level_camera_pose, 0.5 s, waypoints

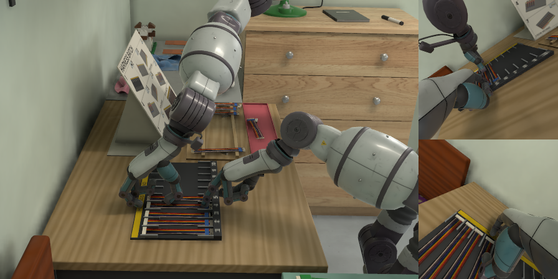R -116 688 1094, 10 99 1, -99 10 -11, 31, tips 24 23 135, 24 93 136, 8 54 93. L 85 683 1076, -6 100 1, 100 6 2, 0, tips 44 -96 117, 40 -136 150, 7 -50 81. Base. Camera 697, 1 42 91, 100 -3 0
R471672524510599501401510489031t500500500i500500500m500500500 L521671519494600501600506502000t500500500i500500500m500500500 B500500500

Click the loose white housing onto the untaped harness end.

R463673523498600500401498489024t500500499i500500499 L522675519502600499600498503000i498516505
